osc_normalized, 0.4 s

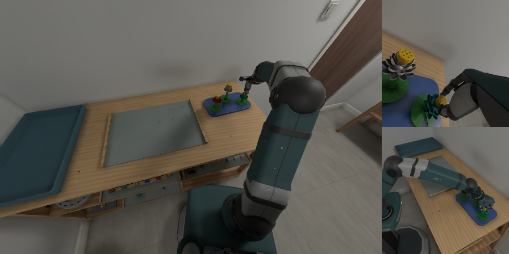R 720 -101 103, 0 0 -100, 99 -17 0, 8, tips 12 31 125, 19 63 125, 7 45 69. Camera 14 180 615, 60 6 -80, 10 -99 0

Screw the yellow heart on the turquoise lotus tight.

[0.000, 0.000, 0.000, 0.000, 0.000, 0.000, 0.79, -0.010, -0.117, 0.031, -0.024, 0.115, 0.029, 0.000, 0.000, 0.000]
